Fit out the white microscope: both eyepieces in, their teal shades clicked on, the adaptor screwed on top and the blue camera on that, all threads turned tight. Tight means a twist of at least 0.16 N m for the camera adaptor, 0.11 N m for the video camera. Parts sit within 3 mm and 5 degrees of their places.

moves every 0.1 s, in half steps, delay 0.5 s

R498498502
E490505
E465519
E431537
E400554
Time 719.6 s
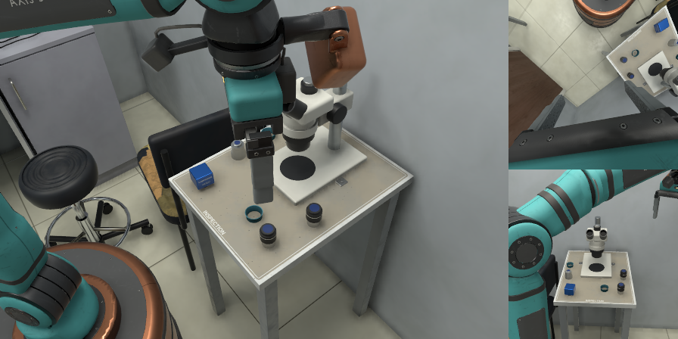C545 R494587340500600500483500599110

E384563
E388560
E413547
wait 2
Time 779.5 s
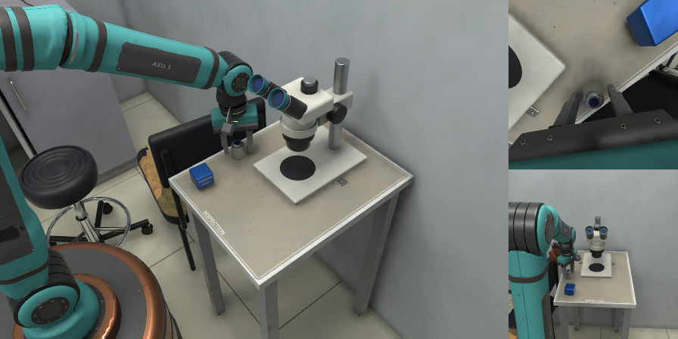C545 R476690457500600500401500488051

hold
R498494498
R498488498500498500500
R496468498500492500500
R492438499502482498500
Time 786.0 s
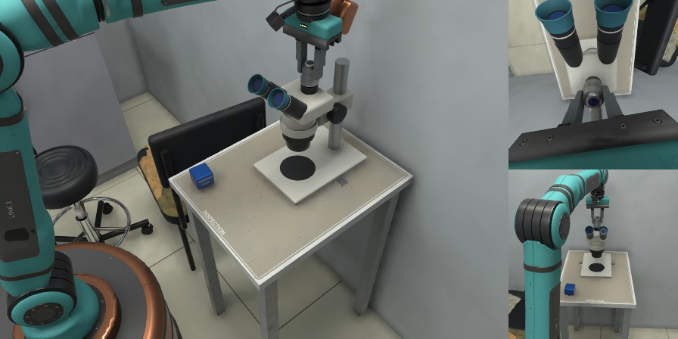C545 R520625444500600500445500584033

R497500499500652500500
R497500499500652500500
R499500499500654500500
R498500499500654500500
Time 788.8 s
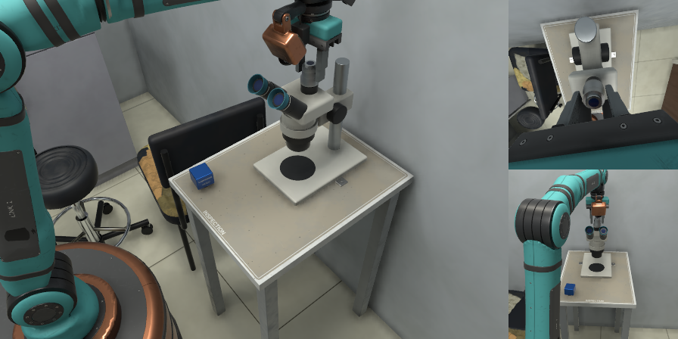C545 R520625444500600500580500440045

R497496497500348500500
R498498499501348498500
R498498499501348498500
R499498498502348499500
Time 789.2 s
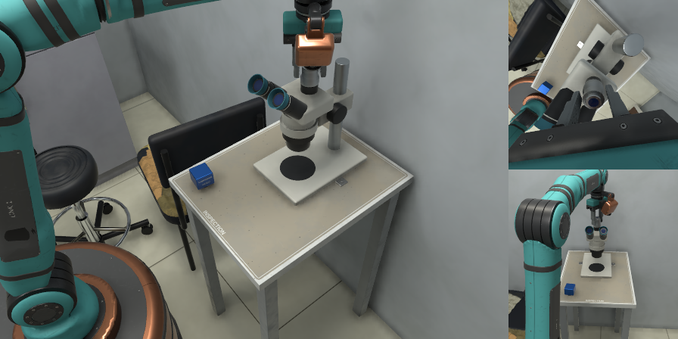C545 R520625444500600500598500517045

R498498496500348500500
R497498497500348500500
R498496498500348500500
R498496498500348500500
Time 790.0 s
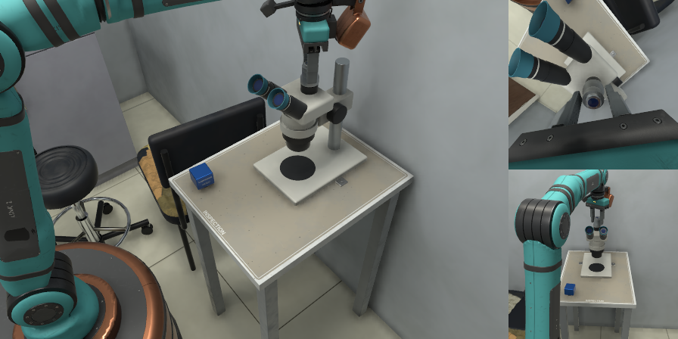C545 R520625444500600500483500599045

R499498498500348500500
R498498498500348500500
R498496498500348500500
R499496498500348500500
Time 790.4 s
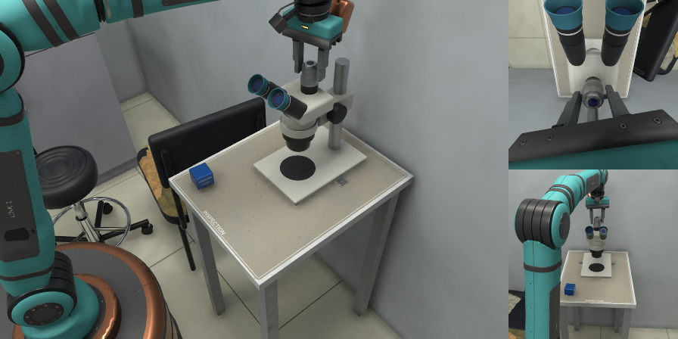C545 R520625444500600500411500545045

R498496499500348500500
R498498499500348500500
R499498498500348500500
R499498498500354500500
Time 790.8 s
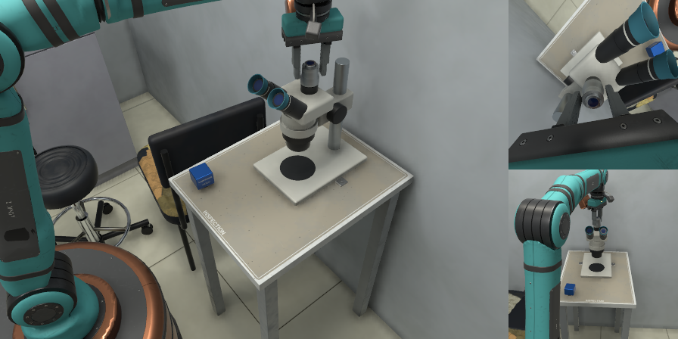C545 R520625444500600500407500464045

R498498499500394500500
R498498498500438500500
hold
hold
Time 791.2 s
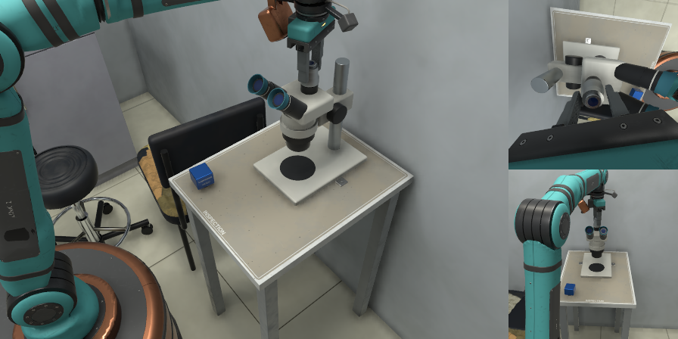C545 R520625444500600500464500407045

hold
hold
R498496498500500500476
hold
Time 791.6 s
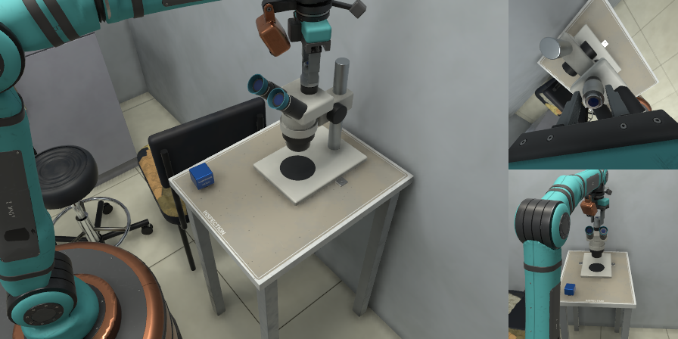C545 R520625444500600500518500402045

hold
hold
R498500500500526500500
R498500500500570500500
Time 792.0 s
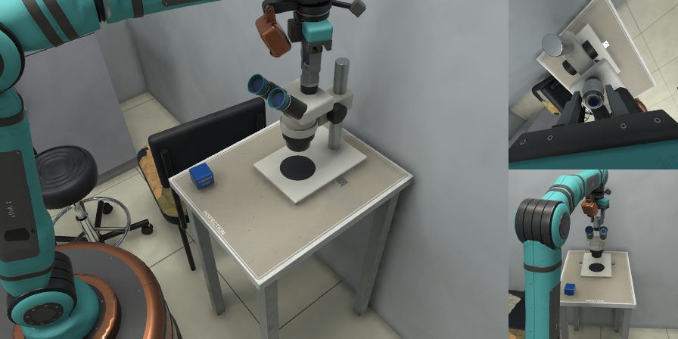C545 R520625444500600500521500402045

R498500500500614500500
R498500498500640500500
R498500498500650500500
R498500499500652500500
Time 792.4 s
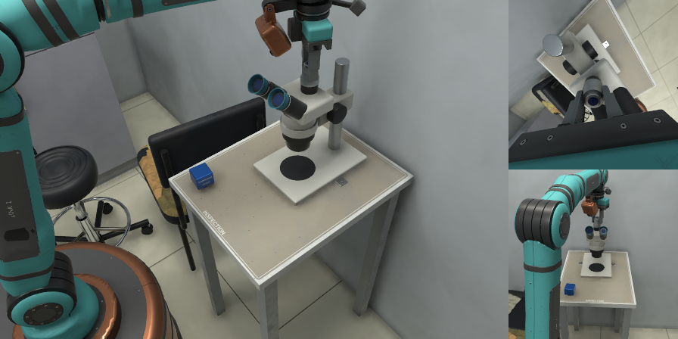C545 R520625444500600500521500402032

R497500499500654500500
R498500497500654500500
R497500497500654500500
R496500498500654500500
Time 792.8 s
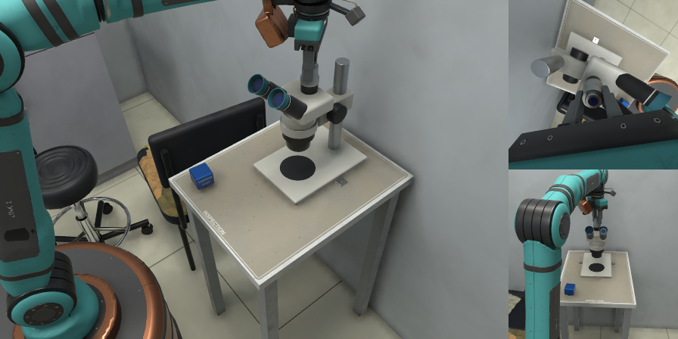C545 R520625444500600500455500411032

R497500497500654500500
R496500498500654500500
R498500498500656500500
R497500497500656500500
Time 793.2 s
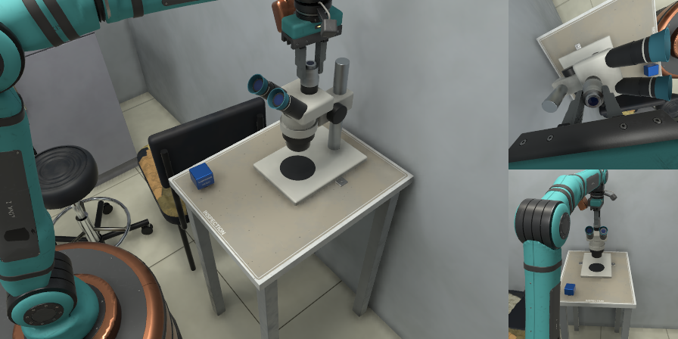C545 R520625444500600500404500473032

R496500498500654500500
R496500499500654500500
R497500498500654500500
R496500498500654500500
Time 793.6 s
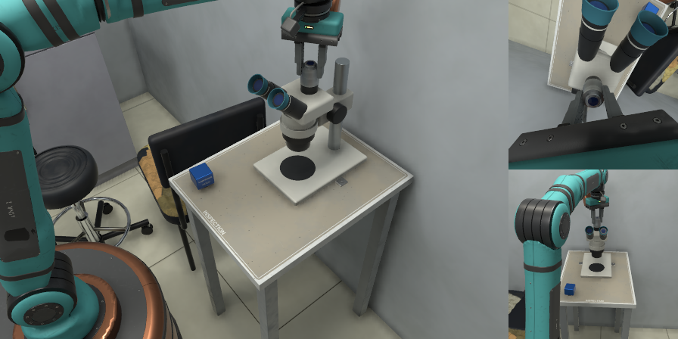C545 R520625444500600500415500553032

R496500497500654500500
R496500498500654500500
R496500499500654500500
R496500500500654500500
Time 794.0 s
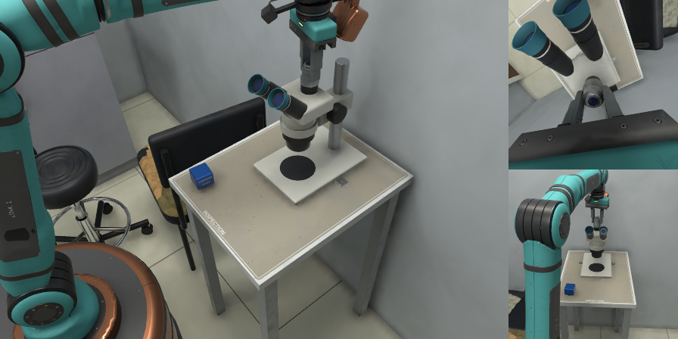C545 R520625444500600500482500598032

R496500498500654500500
R496500499500654500500
R496500498500654500500
R496500499500654500500
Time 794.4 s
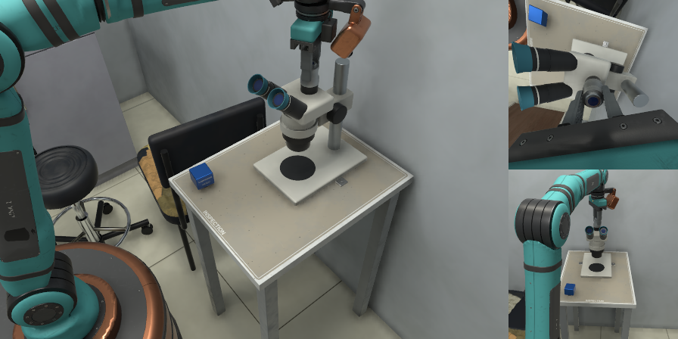C545 R520625444500600500561500579032

R496500500500654500500
R498500500500656500500
R497500499500630500500
R497500499500586500500
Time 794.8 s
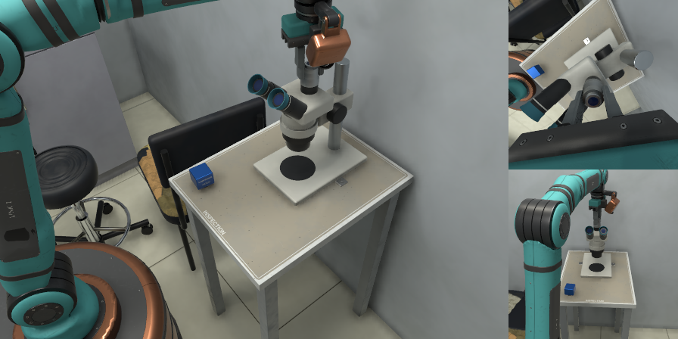C545 R520625444500600500598500519032

hold
hold
hold
hold
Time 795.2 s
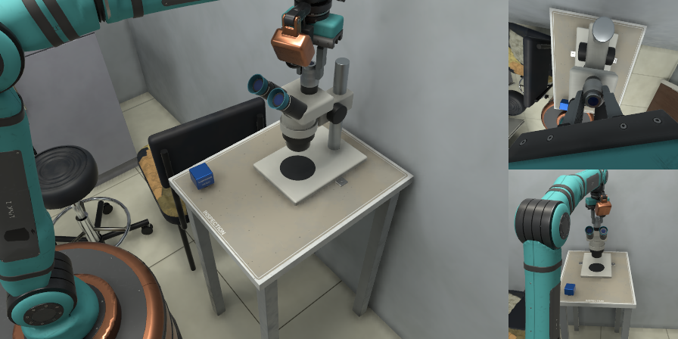C545 R520625444500600500574500433032

R498500499500500500512
R498500499500492500500
R498500499500454500500
R498498499500410500500
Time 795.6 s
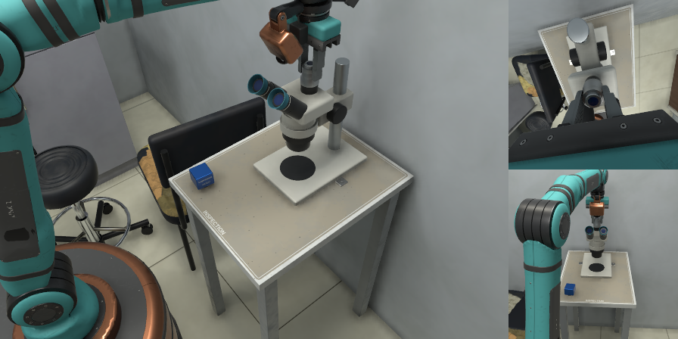C545 R520625444500600500561500421032

R497498497500372500500
R499498499500356500500
R497498499500350500500
R497496499502348499500
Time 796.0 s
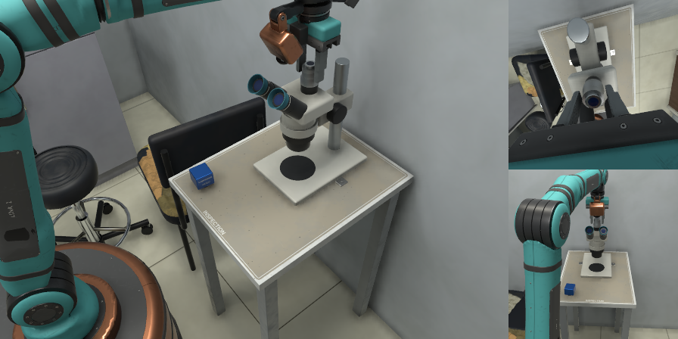C545 R520625444500600500565500424044

R498496498502348500500
R498496498502348500500
R499498498500348500500
R498498499501348498500
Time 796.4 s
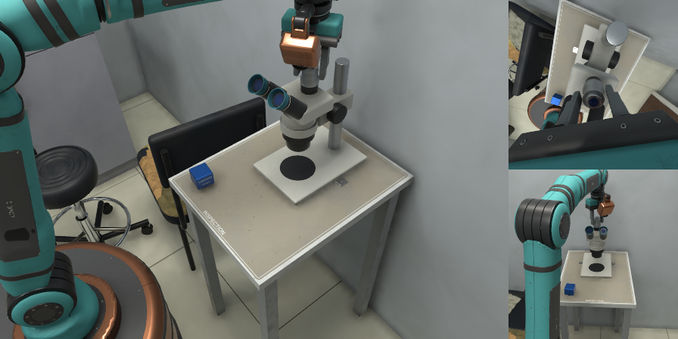C545 R520626444500600500597500476044

R498498499501346498500
R498496497502346499500
R498496496500348500500
R498498499500348500500
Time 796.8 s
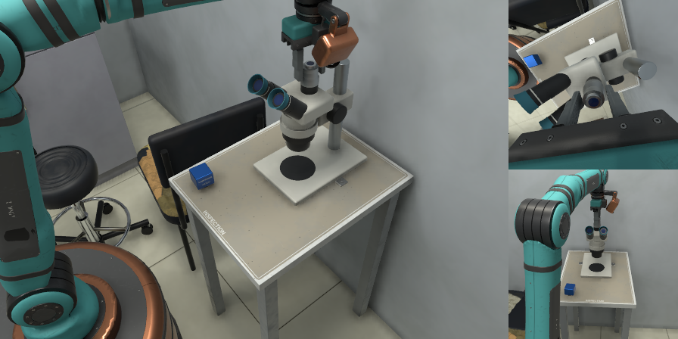C545 R520625444499600500577500564044

R498498498500348500500
R498498500502348500500
R499496497503348499500
R498496499501348498500
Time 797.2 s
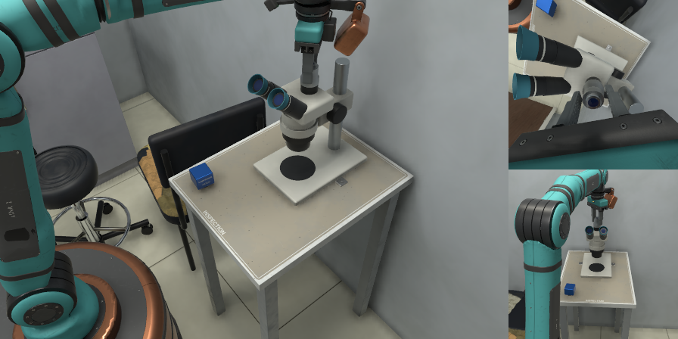C545 R520625444500600500514500599044

R499498499501348499500
R499498498500348500500
R499498498500348500500
R498498498500348500500
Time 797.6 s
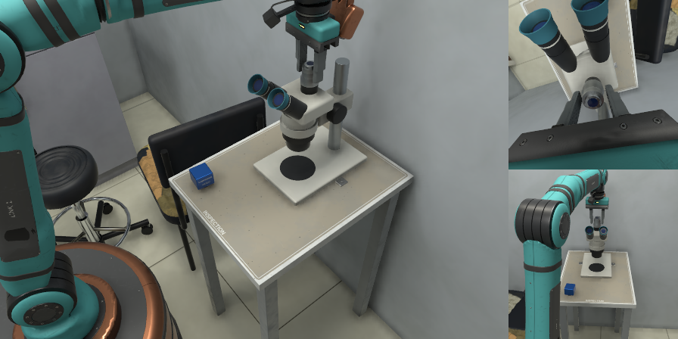C545 R520626444500600500437500577044

R498496498500348500500
R497496497500348500500
R499498497500348500500
R498498499500346500500
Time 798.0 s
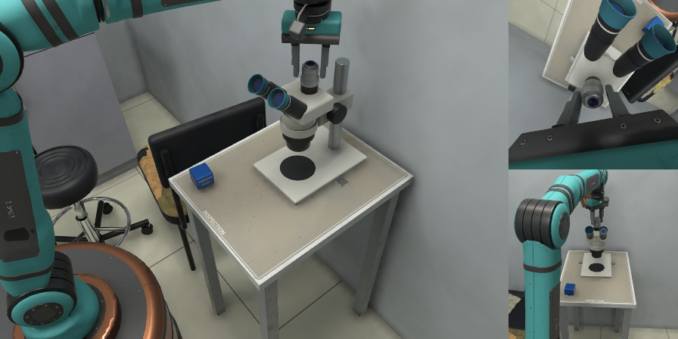C545 R520626444500600500400500495044

R499498498500346500500
R497498499500354500500
R498498499500394500500
R498498498500440500500
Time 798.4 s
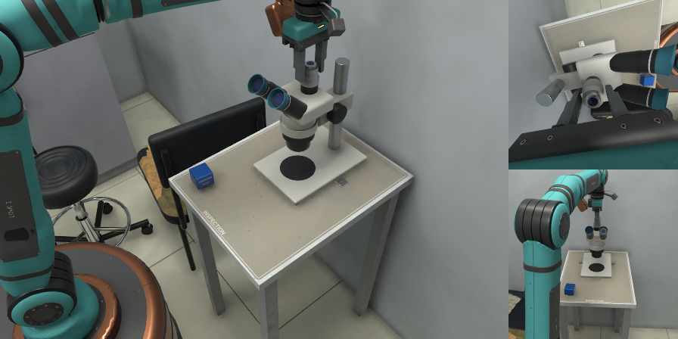C545 R520625444500600500436500423044

hold
hold
hold
hold
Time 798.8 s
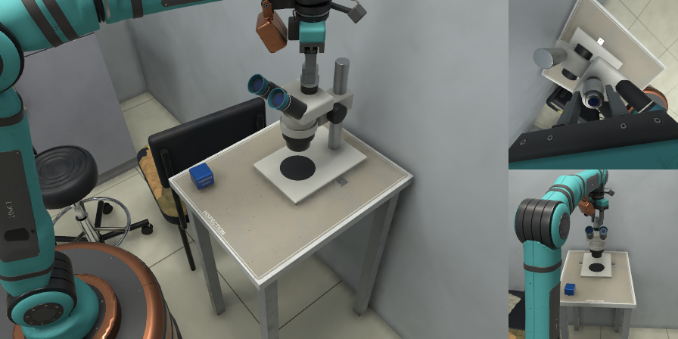C545 R520626444500600500510500400044

R498496498500500500476
hold
hold
hold
R498500500500524500500
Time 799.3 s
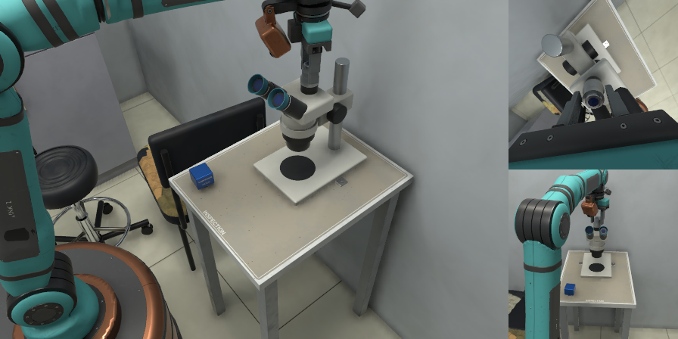C545 R520626444500600500520500402044

R498500500500570500500
R498500500500612500500
R498500498500640500500
R498500498500650500500
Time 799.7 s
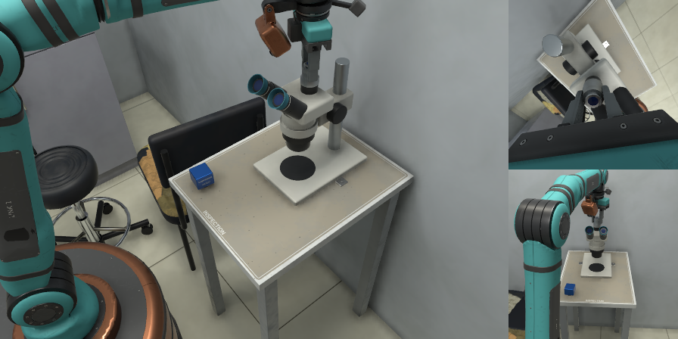C545 R520625444500600500520500402033

R498500499500654500500
R499500498500654500500
R497500497500654500500
R497500497500654500500
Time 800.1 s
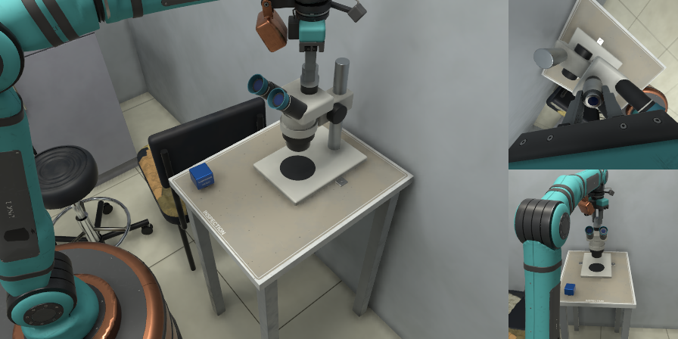C545 R520625444500600500474500403033

R497500496500654500500
R497500497500654500500
R496500498500654500500
R497500496500654500500
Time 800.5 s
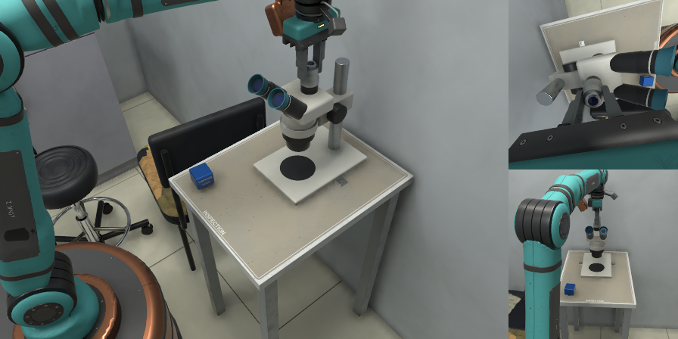C545 R520625444500600500417500445033

R497500497500654500500
R496500498500654500500
R496500499500654500500
R497500498500654500500
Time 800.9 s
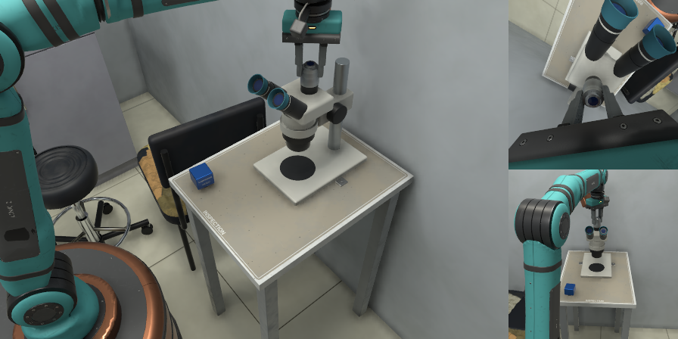C545 R520625444500600500406500534033

R496500498500654500500
R496500497500654500500
R496500498500654500500
R496500499500654500500
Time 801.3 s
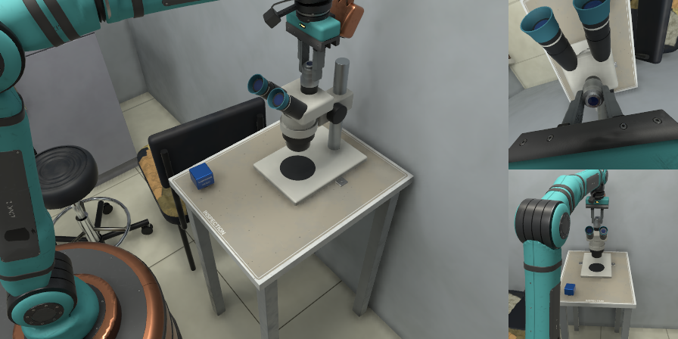C545 R520625444500600500453500588033

R496500500500654500500
R496500498500654500500
R496500499500654500500
R496500500500654500500
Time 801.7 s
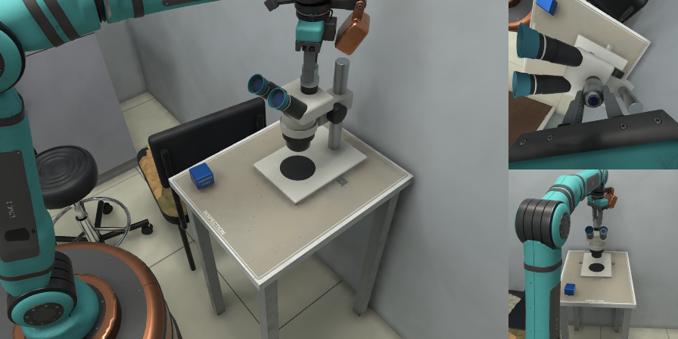C545 R520625444500600500543500590033

R496500499500654500500
R496500500500654500500
R498500500500654500500
R498500501500630500500
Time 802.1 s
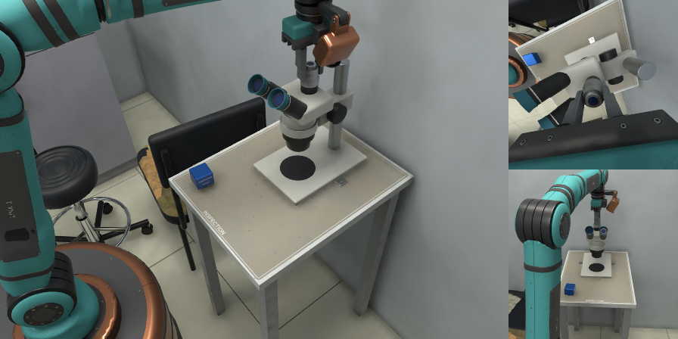C545 R520625444500600500596500529033

R497500499500586500500
hold
hold
hold
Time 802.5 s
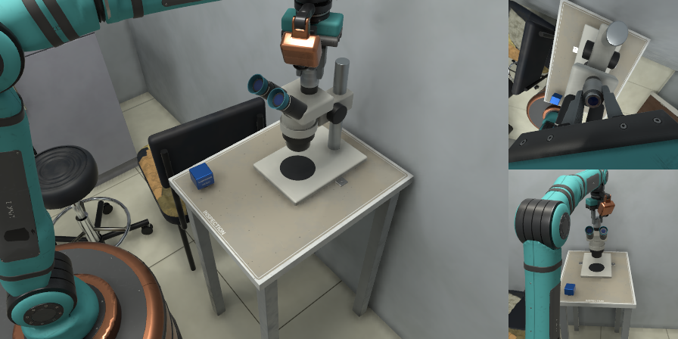C545 R520625444500600500586500449033

hold
R498500499500500500512
R498500499500492500500
R498500499500456500500
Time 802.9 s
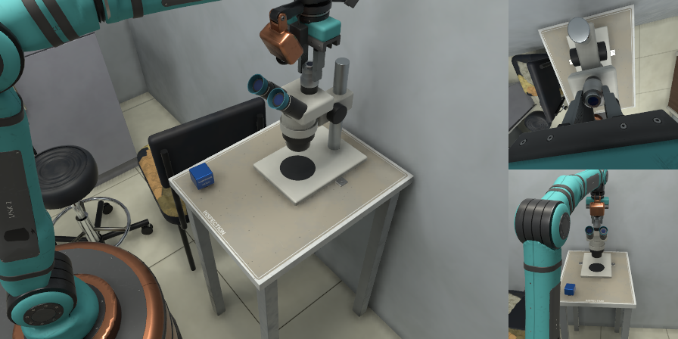C545 R520625444500600500562500421033

R498498499500416500500
R498498499500380500500
R499498499500364500500
R497498499500358500500
